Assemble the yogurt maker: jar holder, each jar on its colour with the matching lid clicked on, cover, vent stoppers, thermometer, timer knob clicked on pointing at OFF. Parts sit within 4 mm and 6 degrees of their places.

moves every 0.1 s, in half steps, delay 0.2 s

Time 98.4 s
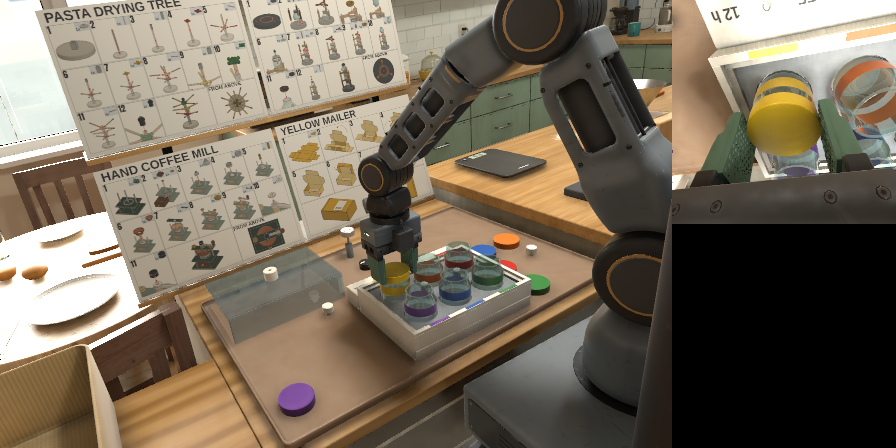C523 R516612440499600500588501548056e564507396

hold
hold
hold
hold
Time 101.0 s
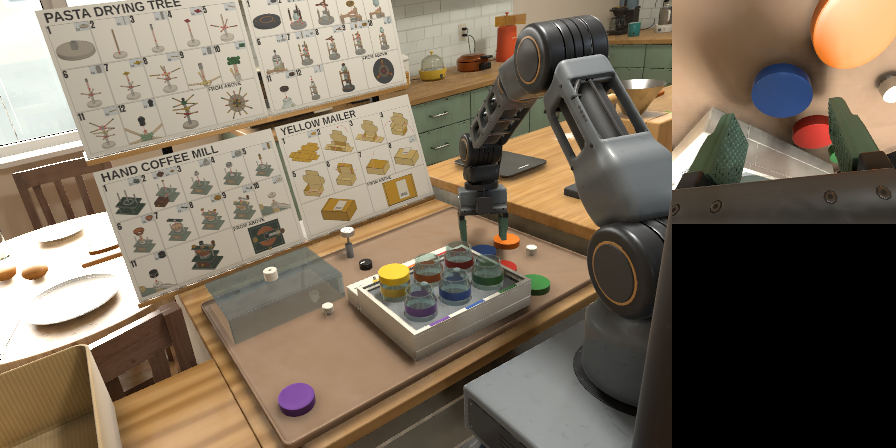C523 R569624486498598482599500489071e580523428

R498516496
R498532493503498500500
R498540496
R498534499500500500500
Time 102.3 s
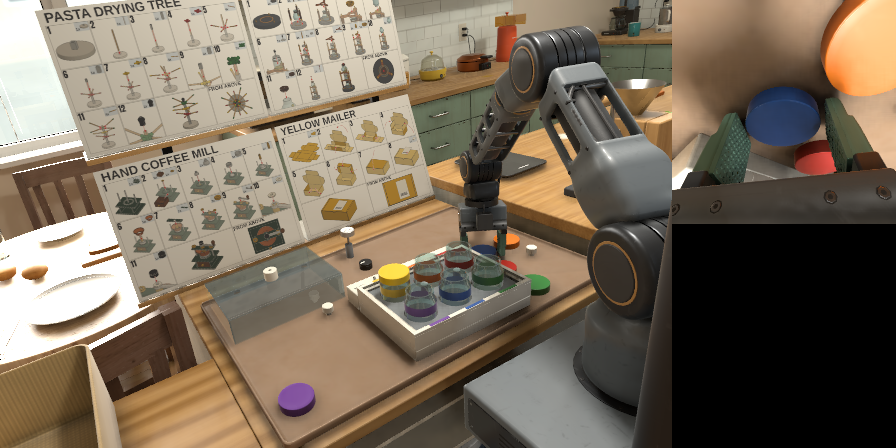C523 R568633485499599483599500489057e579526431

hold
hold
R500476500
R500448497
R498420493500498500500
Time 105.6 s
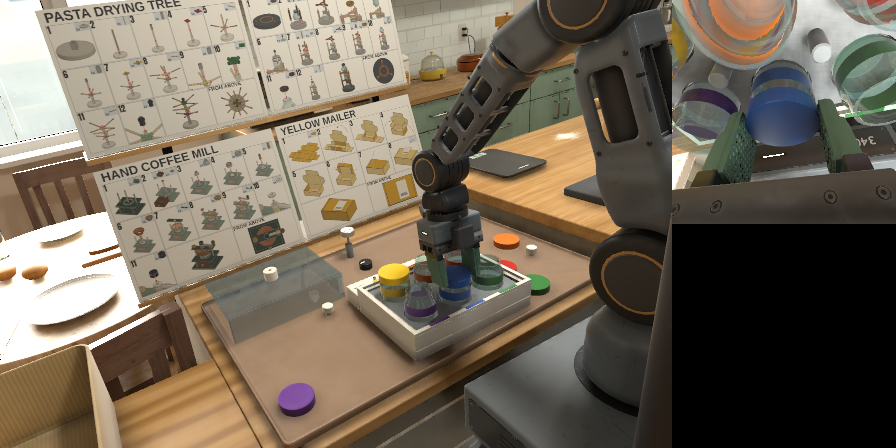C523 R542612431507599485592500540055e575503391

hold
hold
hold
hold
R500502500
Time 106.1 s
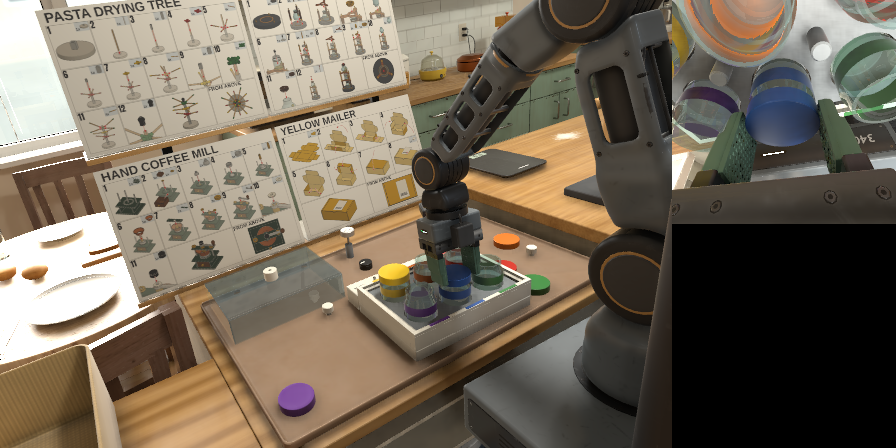C523 R542611431507599485591500540055e575503391

R500506500500500500510
R500506500500500500509
hold
hold
hold
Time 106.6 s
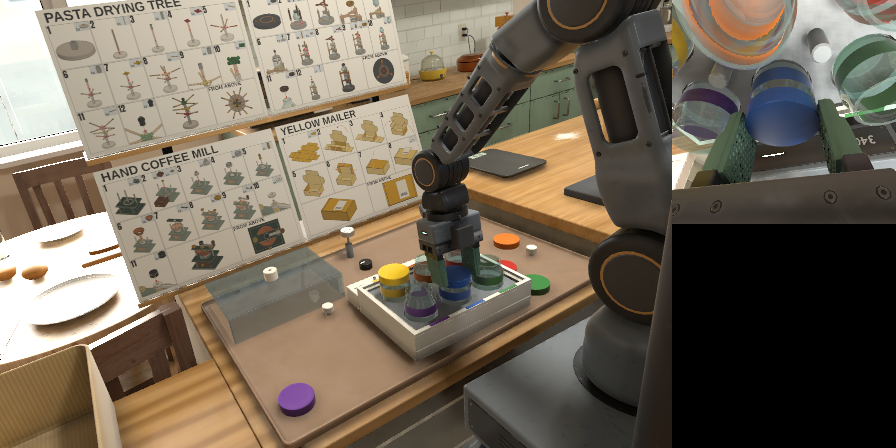C523 R542612431507599485592500540056e575503391

hold
hold
hold
R502472501
R505446509500498500506
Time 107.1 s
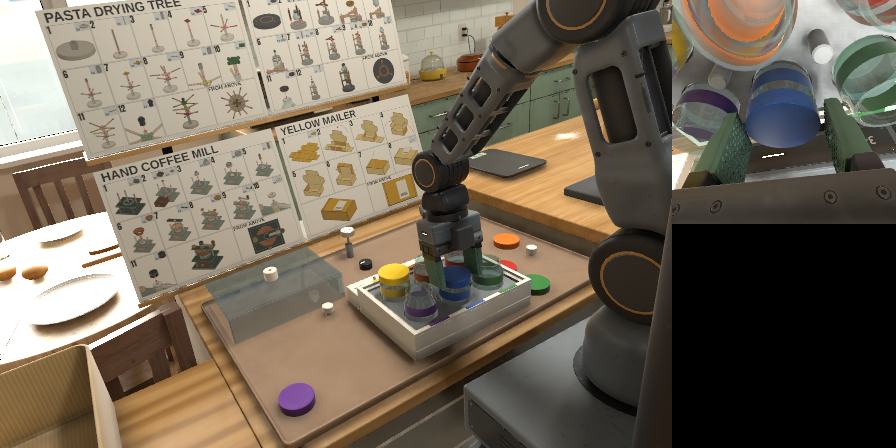C523 R542612431507599485592500540064e575503391

R522442533502494501500
R539452561503492502500
R549480580505490504500
R556506587506486502500
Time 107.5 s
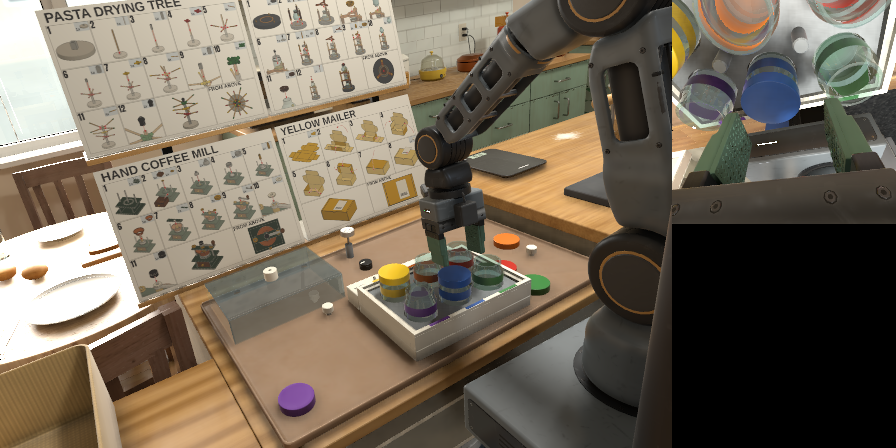C523 R547601438506599486590500544069e580501387

R557520589506486502500
R561522591508486503500
R561522591508486503500
R558520591508486503500
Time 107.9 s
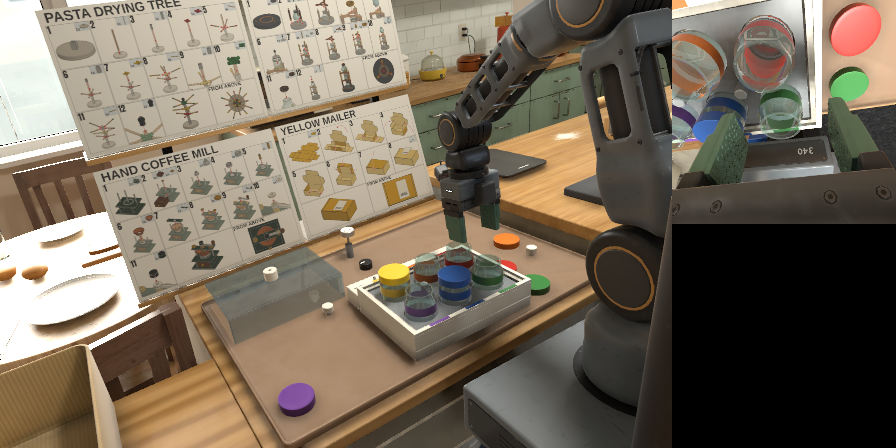C523 R559604457505599490585501552070e580504397

R558522591508486503500
R559522593508486503500
R558522591506486502500
R557526589506486502500
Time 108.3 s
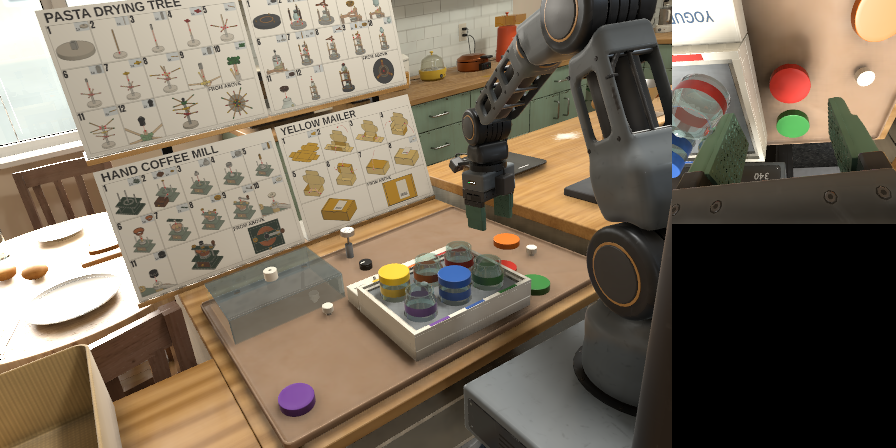C523 R572608477502600495579501561070e583509411

R551540581506488502500
R544556567506490502500
R527566544504494501500
R512564520
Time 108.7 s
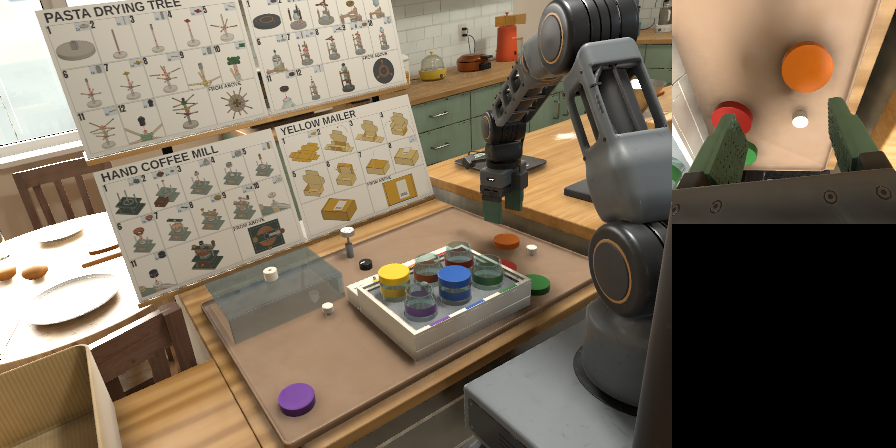C523 R583616494501600498573501568070e587519424

R502542507503498500500
hold
hold
hold
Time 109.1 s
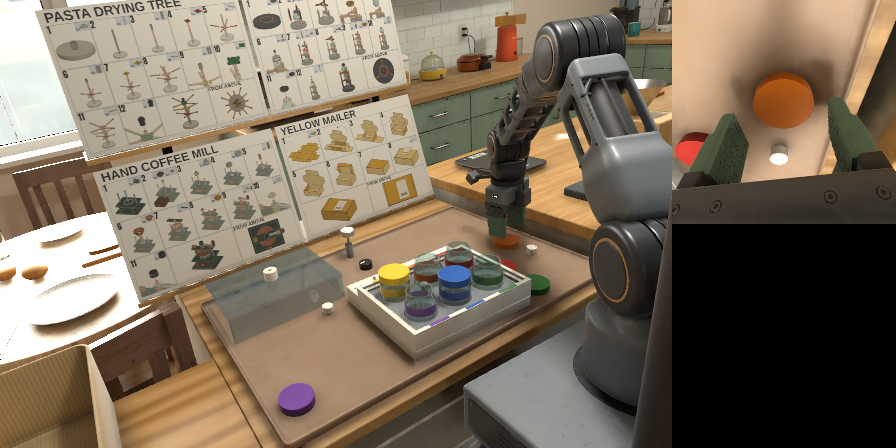C523 R585625497501600500572500570070e587524429

R500518500
R500534497499502502500
R500540497
R500534500
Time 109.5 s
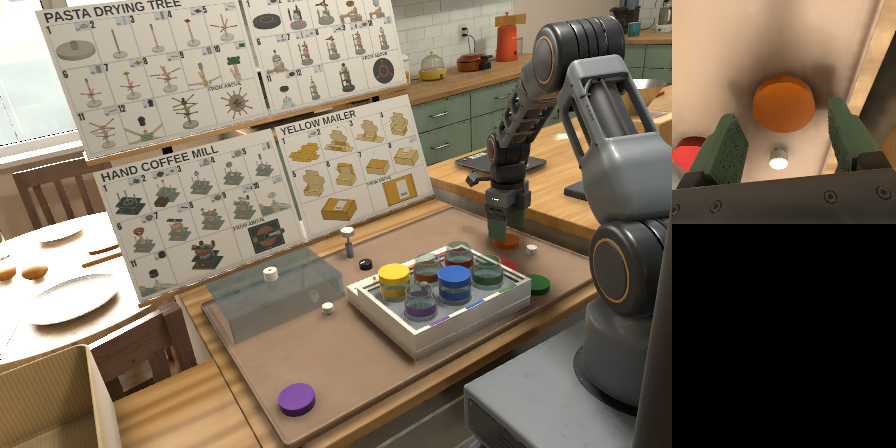C523 R585629497500600500572500569070e587525431

R500520500
hold
R500500500
R500500500500500500476
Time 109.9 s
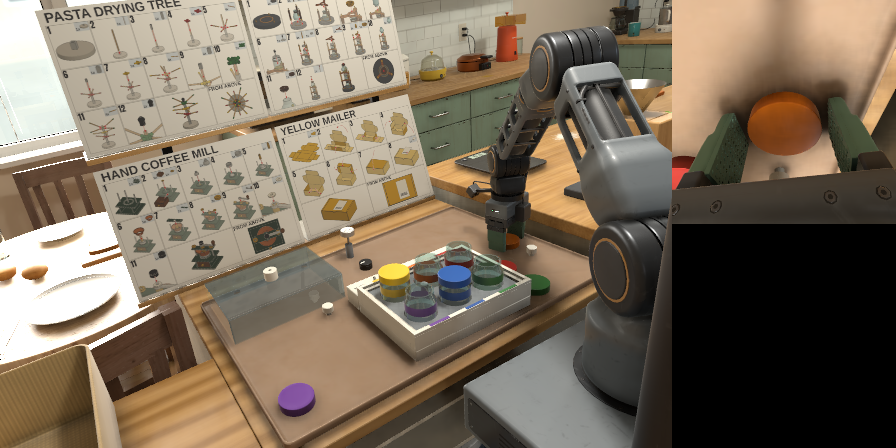C523 R585633497500600500573500569070e587528433

hold
hold
hold
hold
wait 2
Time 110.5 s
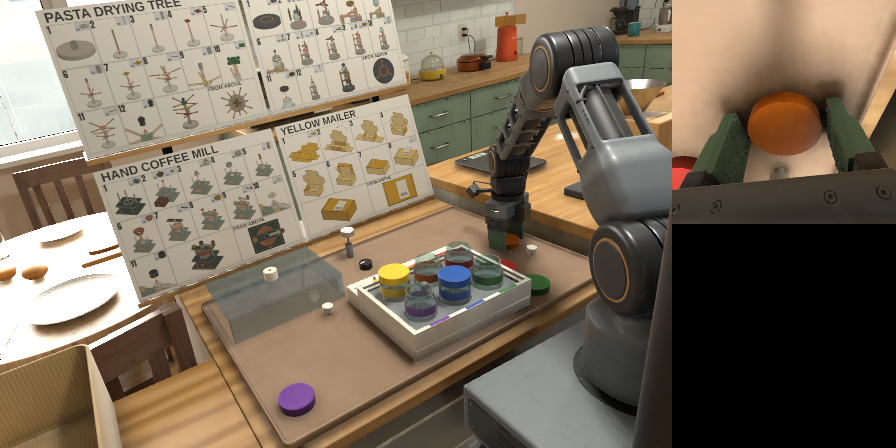C523 R585633497500600500573500569058e587528433

hold
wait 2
R500478500
R500452500
R497424498
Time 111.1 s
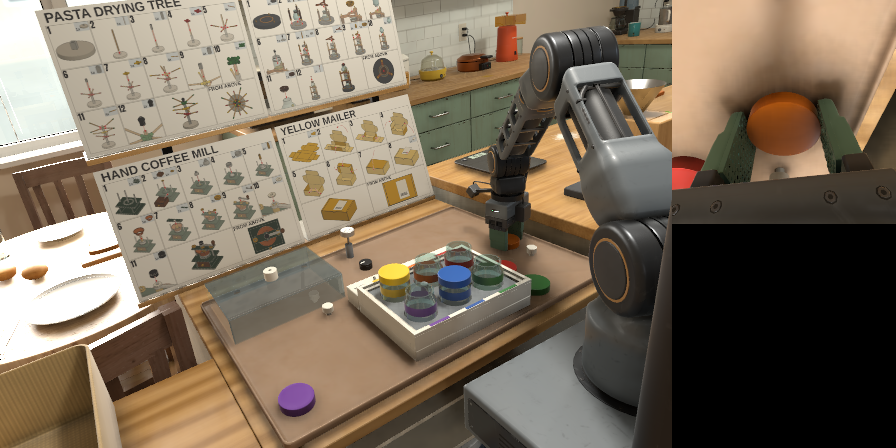C523 R585632497500600499573500569055e587527432

R490410490500496500500
R473412473500490500500
R453428456500486500500
R436456442500482500500
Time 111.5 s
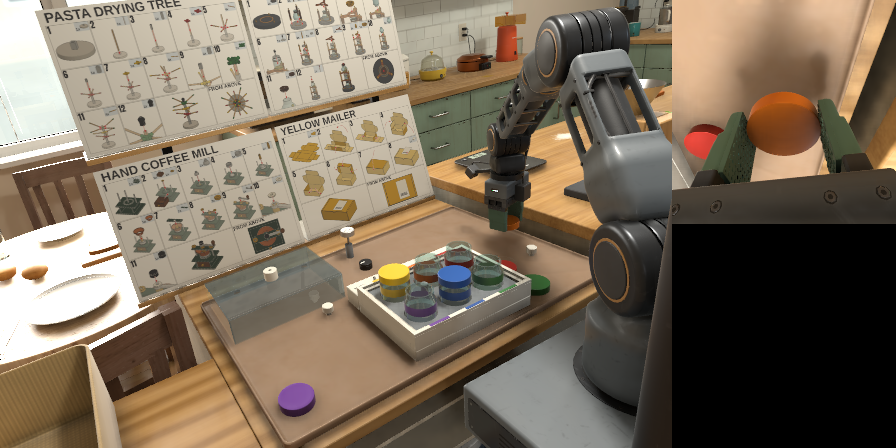C523 R582614494500600500570500571055e586517423

R425480433498480499500
R422490431497478500500
R422492428499476502500
R422492428499478502500
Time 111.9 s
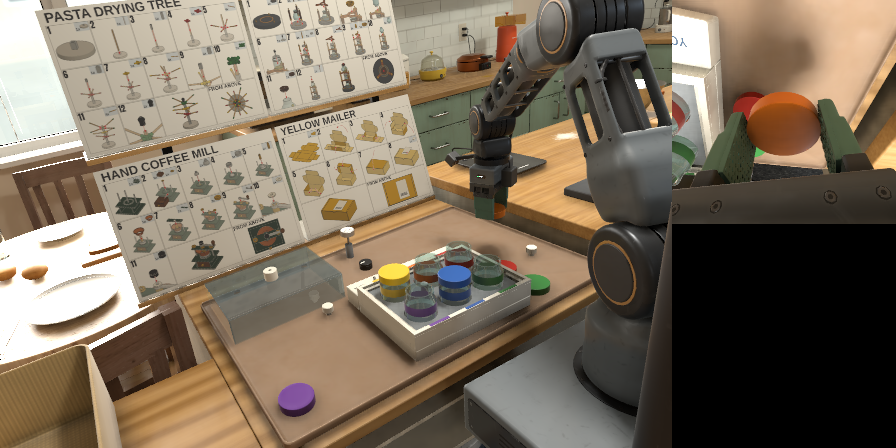C523 R569607482501600500561499580055e581510411

R422492428499478502500
R422492428500478500500
R422492428500476500500
R423496429499476502500
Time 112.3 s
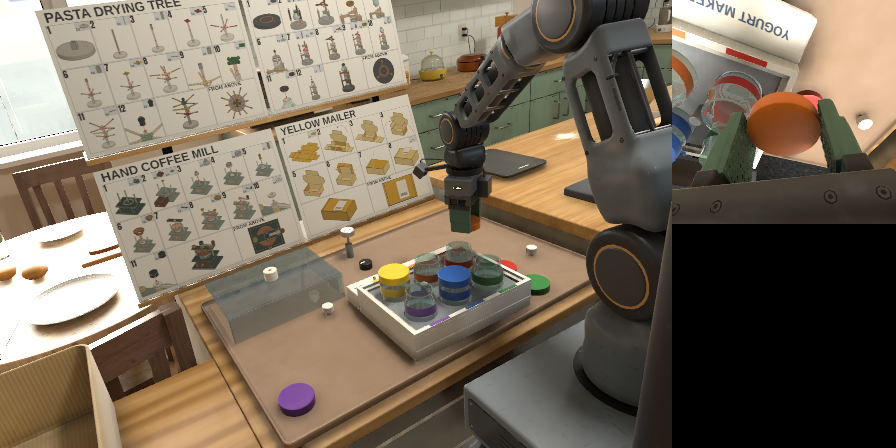C523 R550605464500600500544499590055e577506401

R425502433499478502500
R443516450499484502500
R465526470499492502500
R486522486497496500500
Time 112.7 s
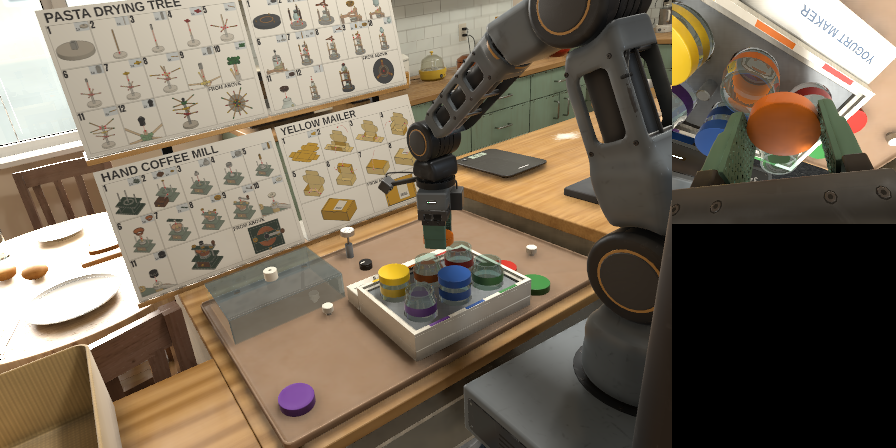C523 R536605452500600501530499595055e573504395

hold
hold
hold
hold
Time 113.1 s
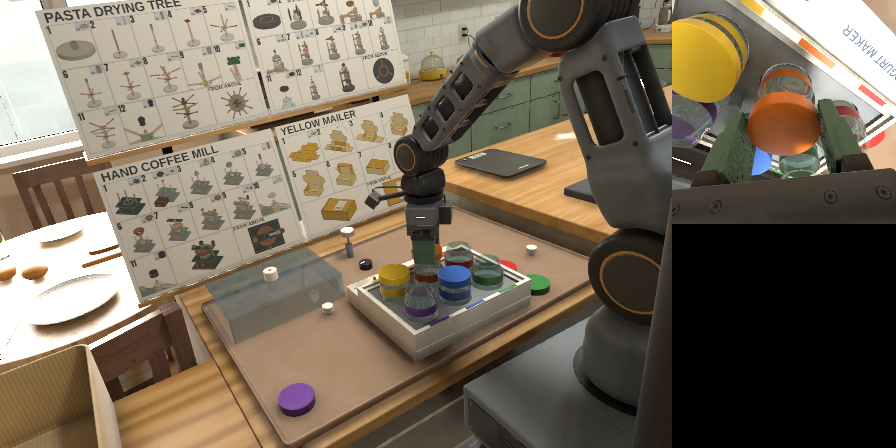C523 R533608449500600499528501596055e572505396

R499506502
R500512503
R502518501
R500520500
R500524500
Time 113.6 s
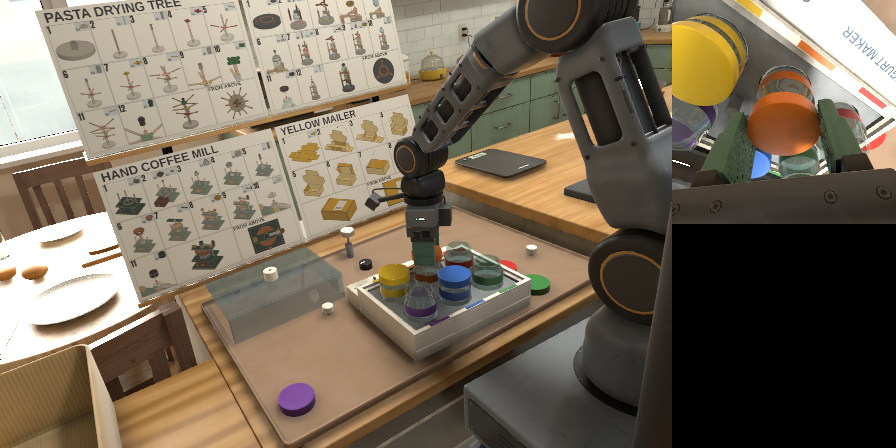C523 R533610449500600499528501596055e571506397

R500522500
R500518500
R500514500
R500504500
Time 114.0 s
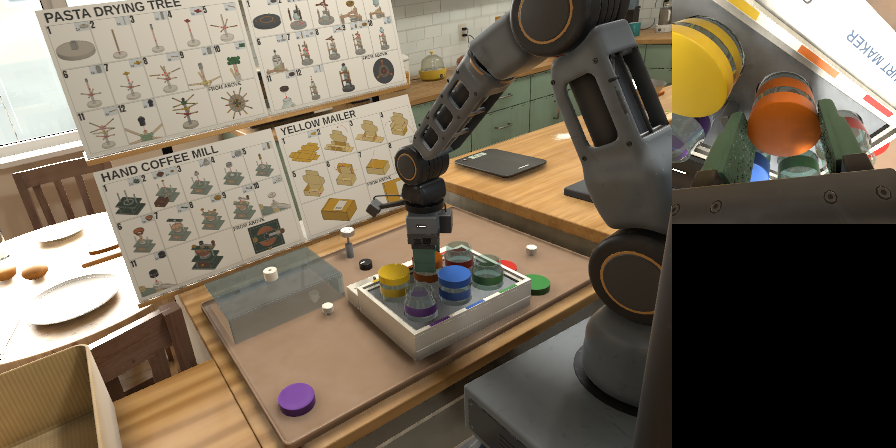C523 R533613449500600500528500596055e570506399

R500496500
R500494500
R500494500
hold
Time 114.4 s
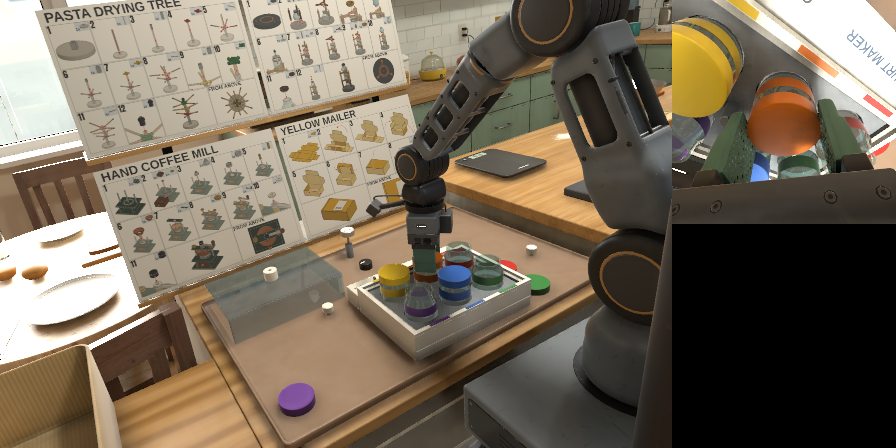C523 R533613449500600499528501596055e570506398

hold
R500502500
R500506500500500500510
R500506500500500500509
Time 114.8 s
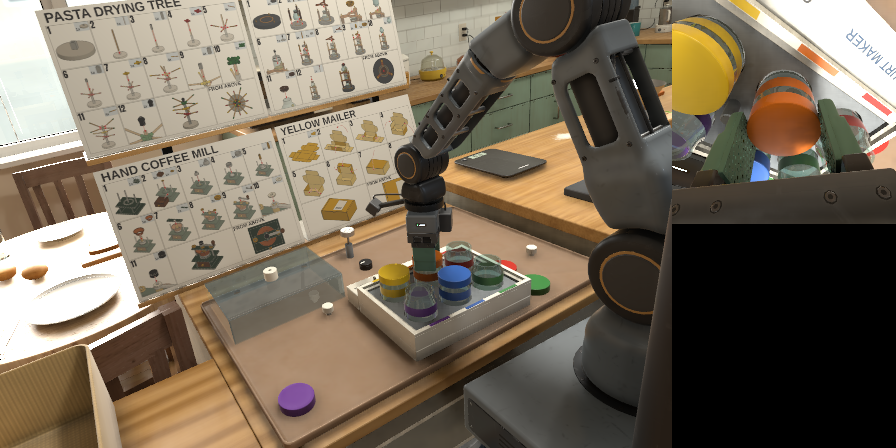C523 R533612449500600499528501596055e570506398

hold
hold
hold
hold
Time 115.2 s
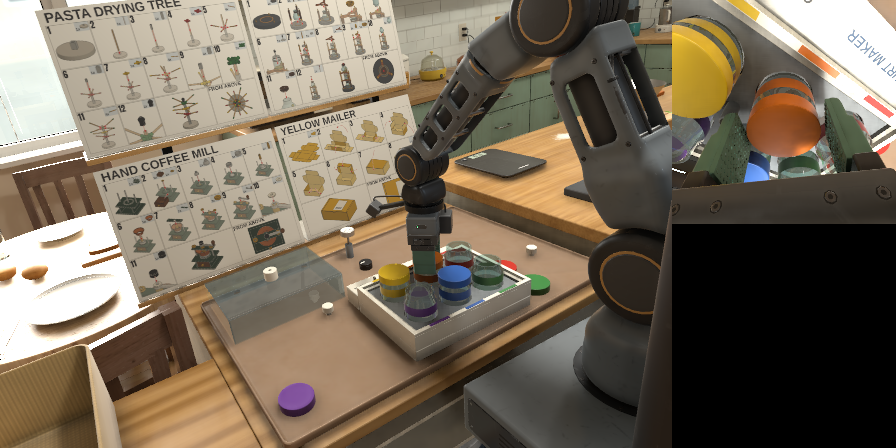C523 R533613449500600499528501596064e570506399

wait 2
R498470499
R492444491500498500506
R469442468500492500500
R444456445500486500500
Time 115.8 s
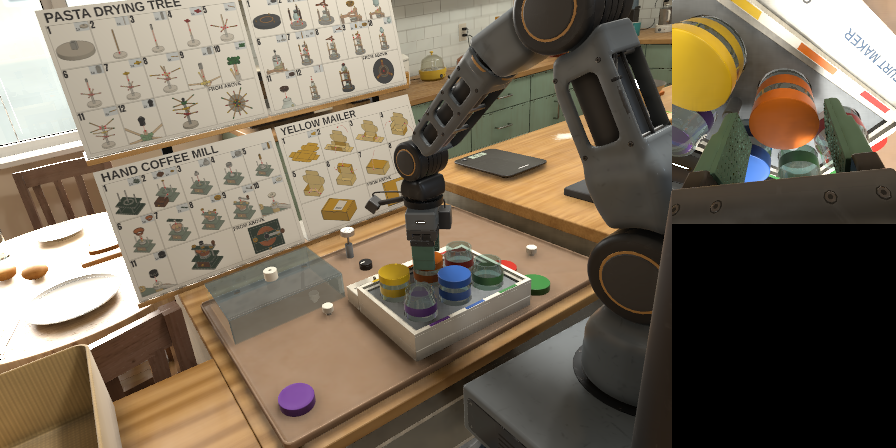C523 R532607448500600500527500596064e572505395

R428484430500482500500
R423510424500480500500
R423524424500482500500
R421526422499482502500
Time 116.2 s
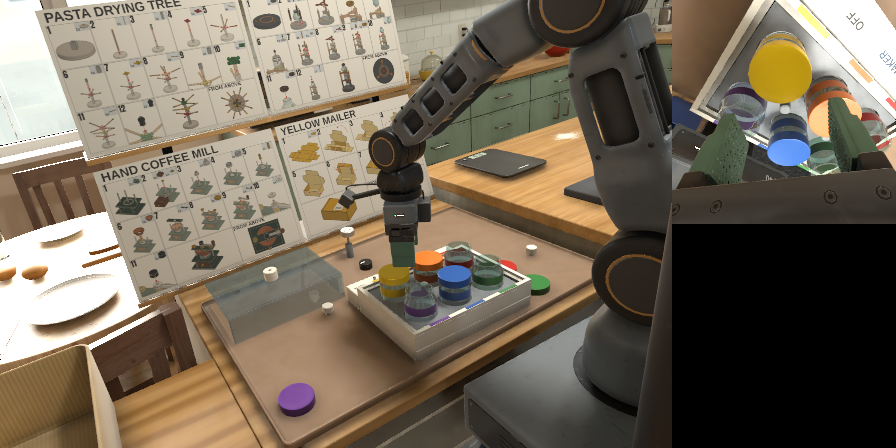C523 R518603435500600500515500599070e570503389

R421526420499480502500
R419524421500480500500
R419524421500480500500
R421526422499480502500
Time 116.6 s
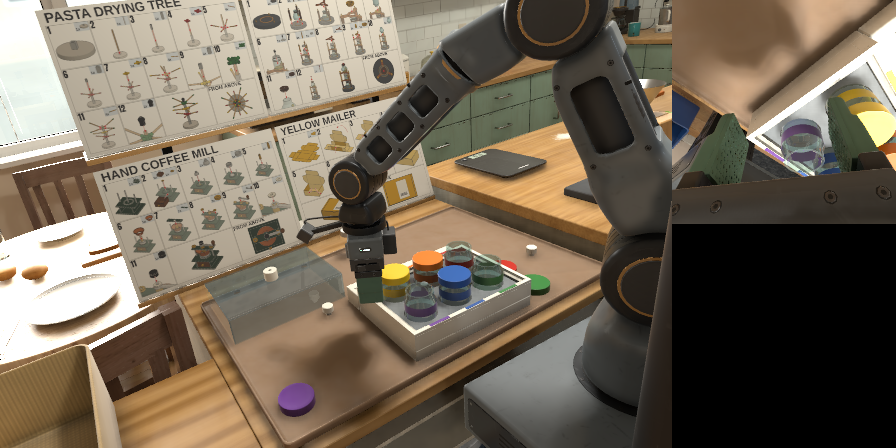C523 R501608418501600501501499600070e560506387

R421526420497480500500
R419526421497480500500
R423532424499482502500
R429540429499484502500
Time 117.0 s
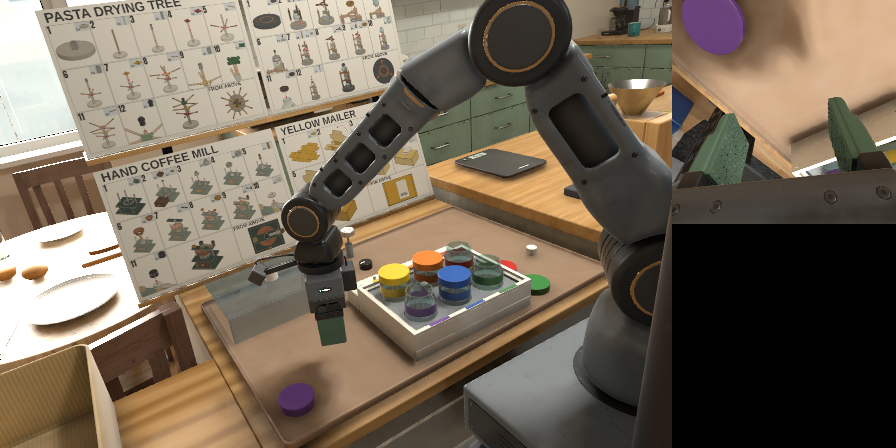C523 R483613401501600500486500599070e548512383

R448552449499488502500
R471556472500492500500
R489538489
R495514496
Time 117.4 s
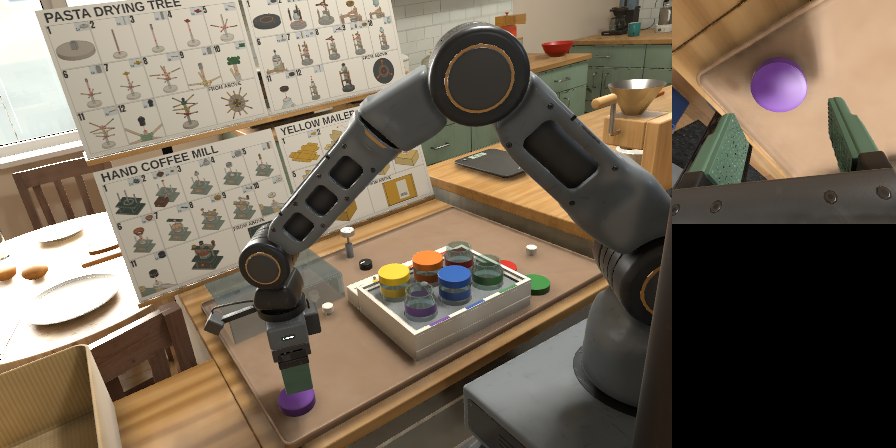C523 R472624389501600500476500597070e537519380

R500502500
hold
hold
hold
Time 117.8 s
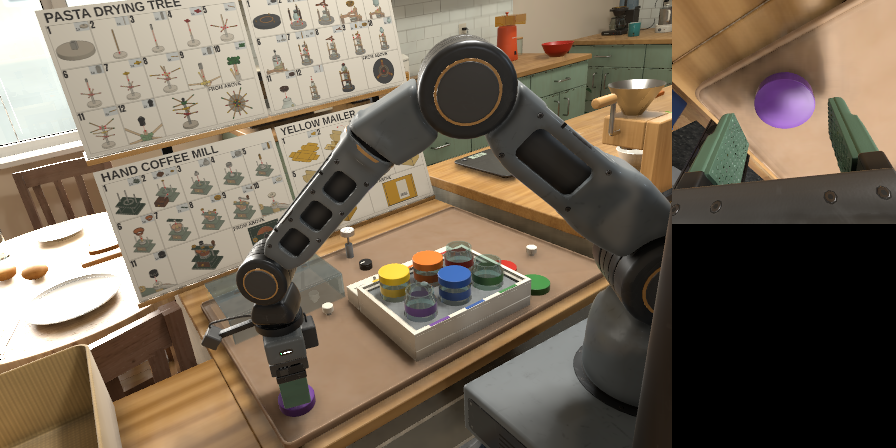C523 R471625389501600500476500597070e536521380

R500516500499500502500
R500534500
R500540500
R500534500
R500520500
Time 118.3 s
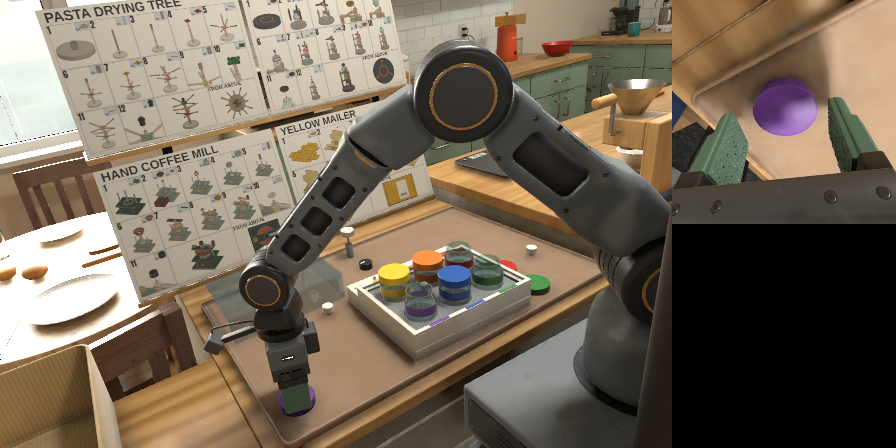C523 R472630389500600500476500597070e533523380

hold
hold
R500498500500500500476
hold
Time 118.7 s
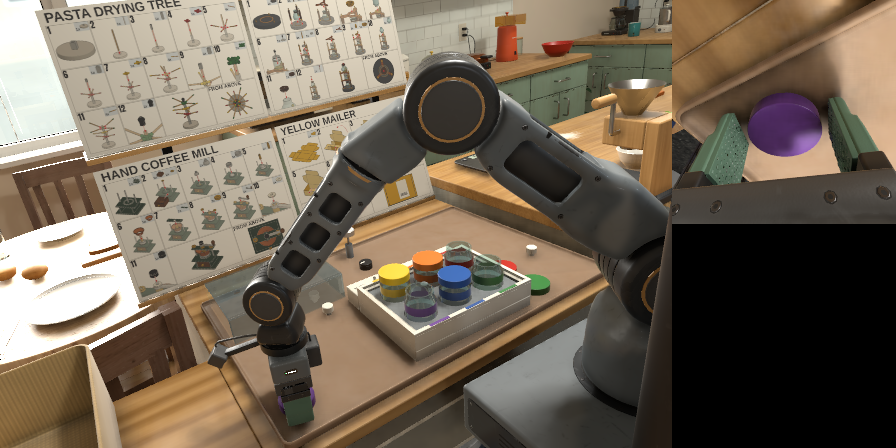C523 R471633389500600500476500597070e532524381

R500500500
hold
hold
hold
hold
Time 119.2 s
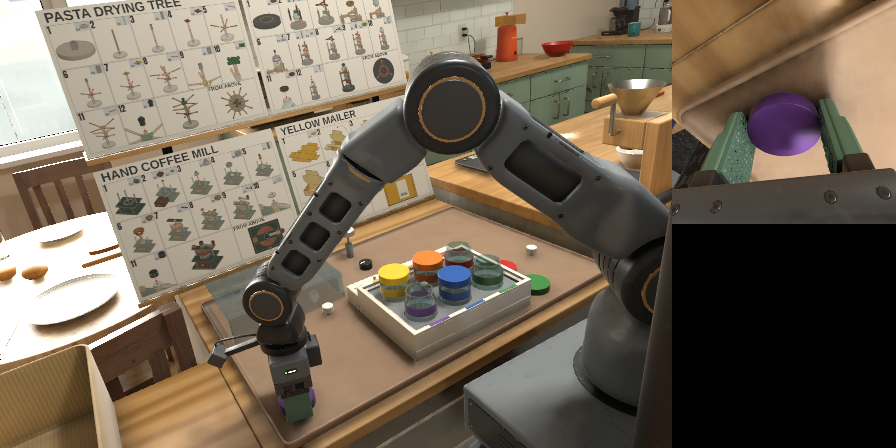C523 R471633389500600500476500597056e532524381

hold
R508480503500502500500
R519458512500504500500
R540448527500510500500
R561450538500518500500
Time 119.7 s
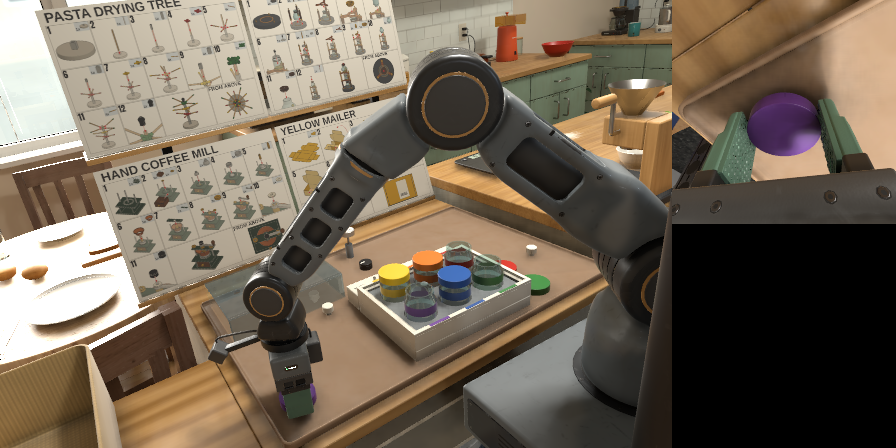C523 R473629390500600500478500597056e535521381

R572454547500522500500
R577458551500522500500
R577460551501522498500
R580458550501522498500
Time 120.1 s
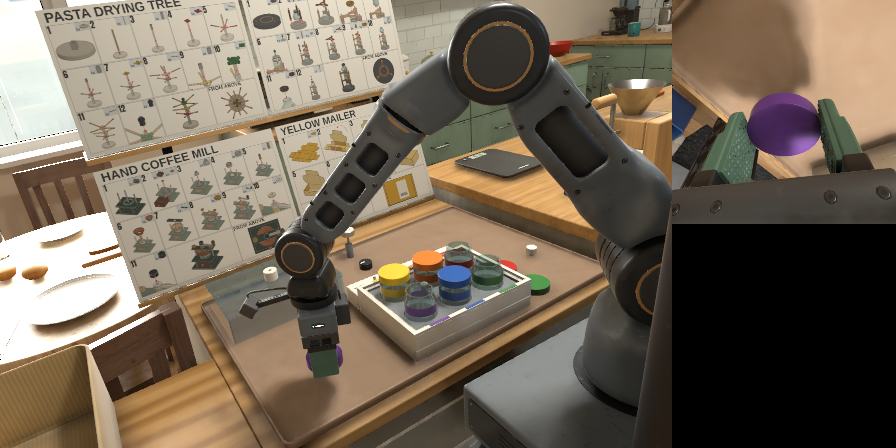C523 R490618401499600500494500600056e549511383

R578460549500522497500
R577460551500522497500
R577460551500522500500
R578462549500520500500
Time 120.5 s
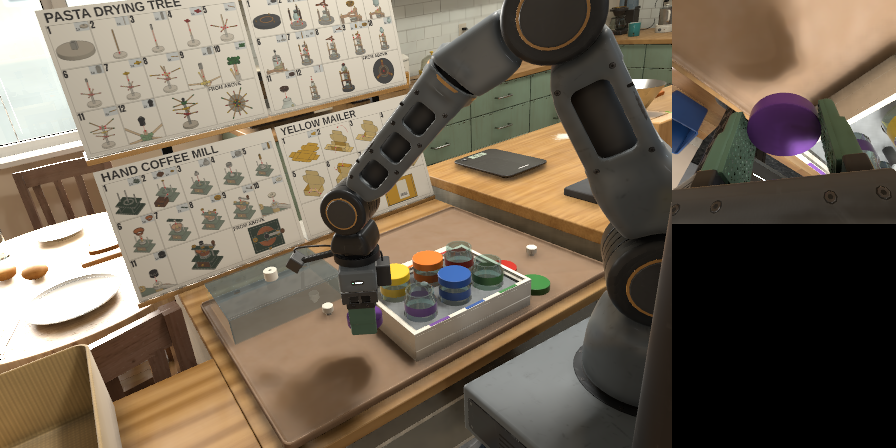C523 R505610411500600500509500600056e564504384

R577470551501522498500
R572486547501520498500
R550512534501514498500
R526532518501508498500
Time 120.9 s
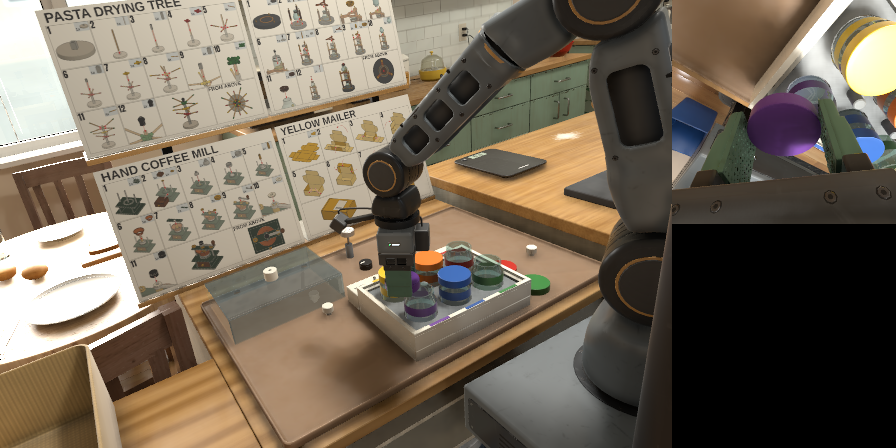C523 R523604422499600500526500597056e576501382

R509526507
hold
R500500500
hold
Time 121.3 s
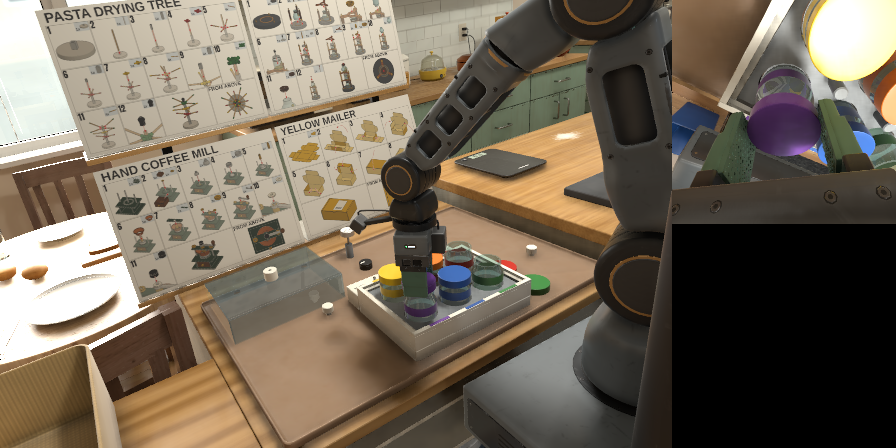C523 R525608423500600500528500596056e575501384

hold
hold
R500504500
R499510502
R500518500
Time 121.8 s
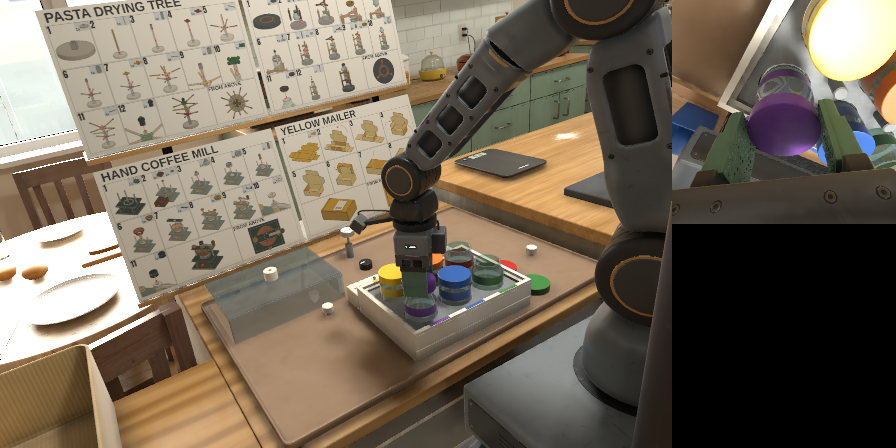C523 R525609423500600500528500596056e574502384

R500522500
R500524500
R500522500
hold
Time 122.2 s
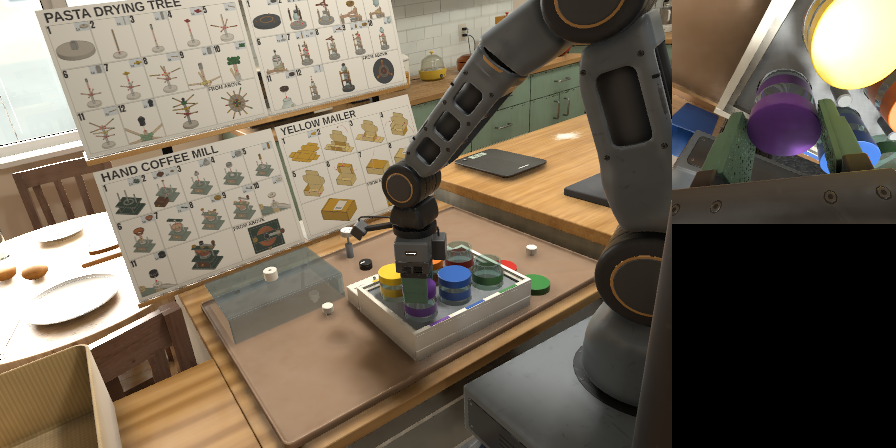C523 R525613423500600500528500596056e572502386

hold
R500504500
R500494500
hold
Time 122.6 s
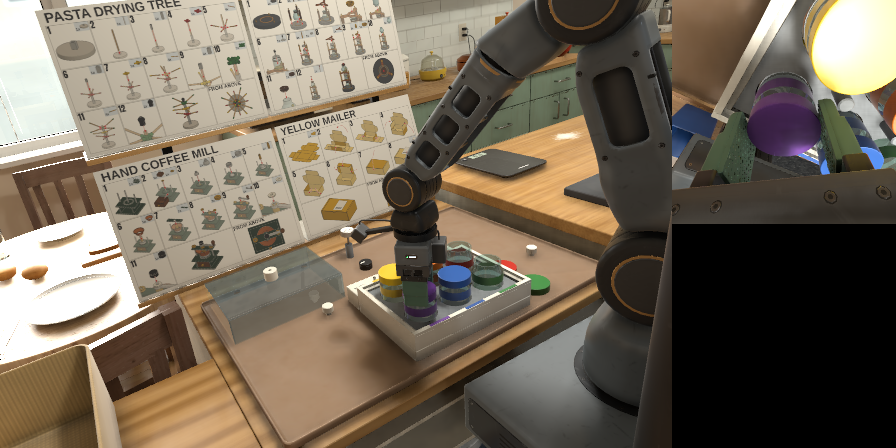C523 R525613423500600500528500596056e572502386

R500494500
hold
hold
R500502500
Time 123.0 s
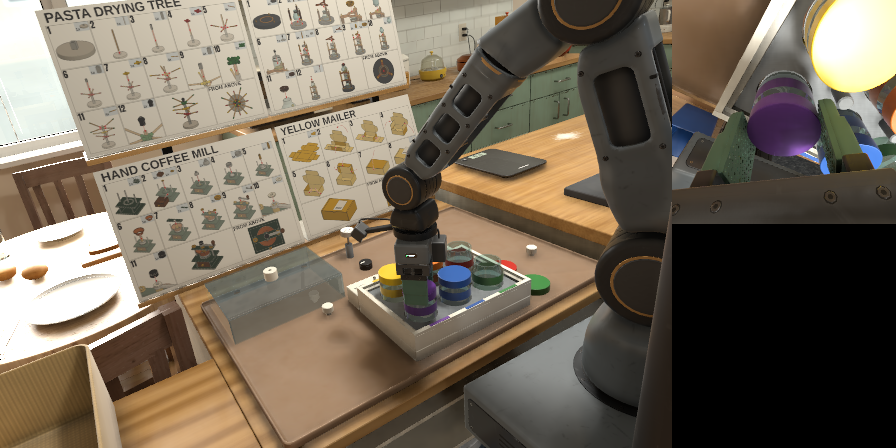C523 R525612423500600500528500596056e572502386

R500506500500500500510
R500506500500500500508
hold
hold
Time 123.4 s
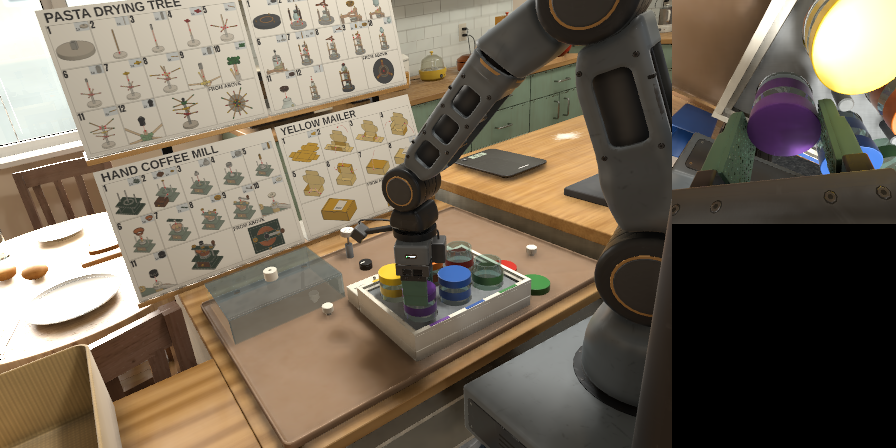C523 R525613423500600500528500596056e572502386

hold
hold
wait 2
R503476500
R506452505
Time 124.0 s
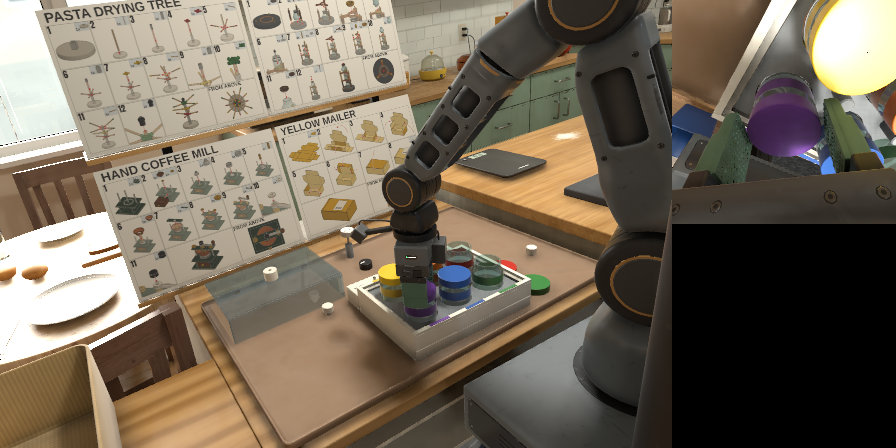C523 R525613423500600500528500596064e572502386

R524440521500496500500
R545444540500492500500
R562470557500490500500
R573496565500490500500
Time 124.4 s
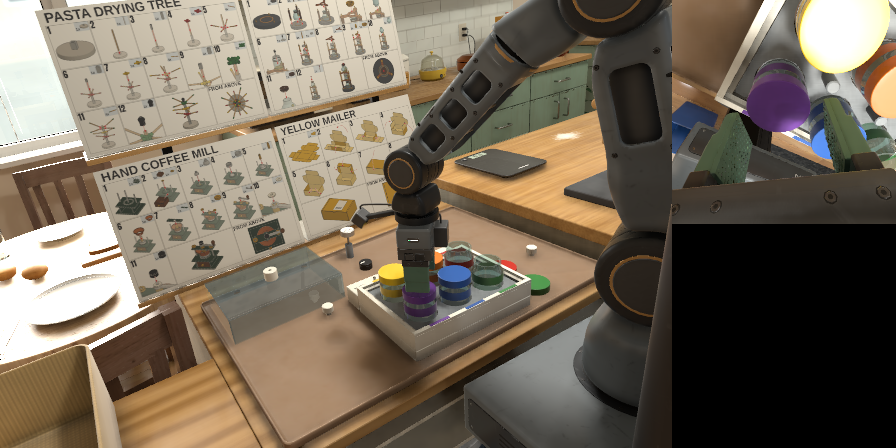C523 R528603427500600500526500597064e580500381

R575512569498488499500
R575514569501488498500
R575516569501488498500
R578516569501488498500
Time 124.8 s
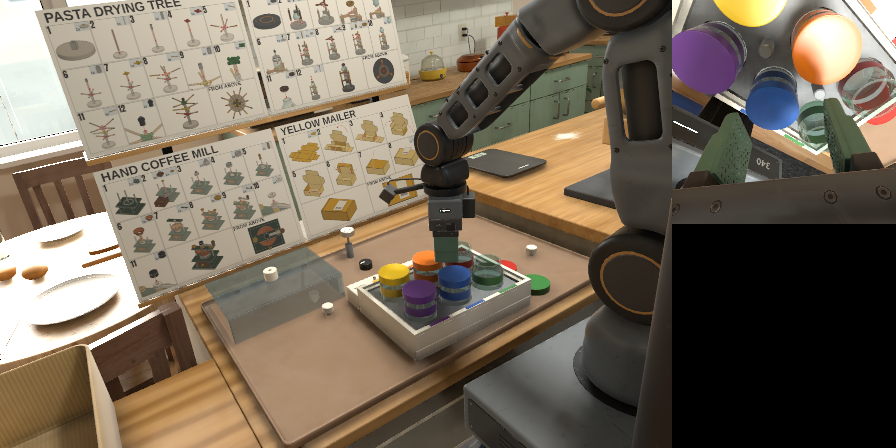C523 R546602442499600500517501599064e581501385

R576516568501488498500
R576518568501488498500
R572528567501490498500
R566542562501490498500
